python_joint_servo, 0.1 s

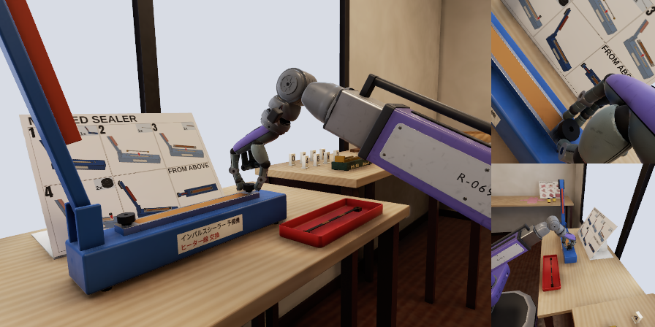R joints -9 118 61 7 -82 -12, 622 124 96, 0 -1 -100, 93 36 -1, 24, tips 14 28 121, 24 67 123, 6 67 122, -8 31 75, -17 31 65. Torso joints 346. Base. Camera 111 574 236, 75 -65 -13, -66 -75 -4
arm.servo_j([-0.149, 2.056, 0.061, 0.124, -1.427, -0.205])
arm.gripper.move(0.024)
arm.move_thumb(0.014, 0.028, 0.121)
arm.move_index(0.024, 0.067, 0.123)
arm.move_middle(0.006, 0.067, 0.122)
arm.move_ring(-0.008, 0.031, 0.075)
arm.move_little(-0.017, 0.031, 0.065)
torso.move(0.346)
base.move(0.000, 0.000, 0.000)

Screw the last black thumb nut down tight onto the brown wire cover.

arm.servo_j([-0.058, 2.030, 0.090, 0.441, -1.548, -0.694])
arm.gripper.move(0.023)
arm.move_thumb(0.015, 0.029, 0.121)
arm.move_index(0.023, 0.066, 0.123)
arm.move_middle(0.006, 0.065, 0.122)
arm.move_ring(-0.009, 0.032, 0.078)
arm.move_little(-0.018, 0.033, 0.071)
